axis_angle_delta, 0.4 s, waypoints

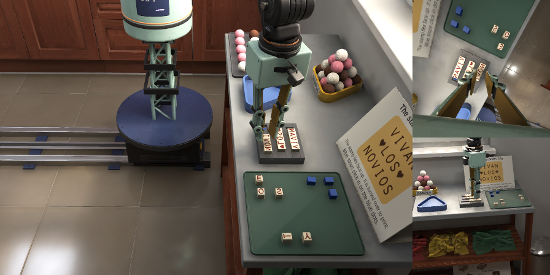R 827 354 81, 0 0 -100, 29 -96 0, 28. Base. Camera 1583 189 751, -73 1 -68, 0 100 1

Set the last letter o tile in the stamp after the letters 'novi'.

position: 7.4 -1.6 0.1; rotation: 0.00 0.00 1.00 34.4; gripper: 3.2
base: 0.0 0.0 0.0
